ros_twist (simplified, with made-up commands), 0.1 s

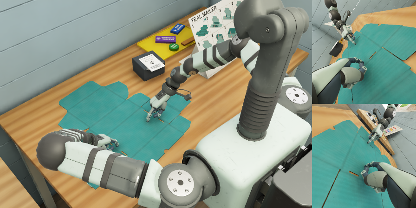R 542 -118 6, -1 1 -100, 22 98 1, 0, tips 28 65 79, 24 95 99, 5 34 54, -9 32 49. L 509 169 7, 0 -1 -100, -30 96 -1, 0, tips 28 -66 80, 25 -94 99, 4 -34 54, -9 -31 49. Base. Camera -196 485 1010, 56 -44 -70, -62 -78 0

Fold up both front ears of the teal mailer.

right_twist: {linear: {x: -0.097, y: -0.026, z: 0.004}, angular: {x: 0.01, y: -0.01, z: -0.09}}
right_gripper: {position: 0.000}
right_thumb: {thumb_x: 0.000, thumb_y: 0.000, thumb_z: 0.000}
right_index: {index_x: 0.000, index_y: 0.000, index_z: 0.000}
right_middle: {middle_x: 0.000, middle_y: 0.000, middle_z: 0.000}
right_ring: {ring_x: 0.000, ring_y: 0.000, ring_z: 0.000}
left_twist: {linear: {x: -0.025, y: -0.017, z: 0.001}, angular: {x: 0.00, y: -0.01, z: -0.06}}
left_gripper: {position: 0.000}
left_thumb: {thumb_x: 0.000, thumb_y: 0.000, thumb_z: 0.000}
left_index: {index_x: 0.000, index_y: 0.000, index_z: 0.000}
left_middle: {middle_x: 0.000, middle_y: 0.000, middle_z: 0.000}
left_ring: {ring_x: 0.000, ring_y: 0.000, ring_z: 0.000}
cmd_vel: {linear: {x: 0.000, y: 0.000}, angular: {z: 0.00}}
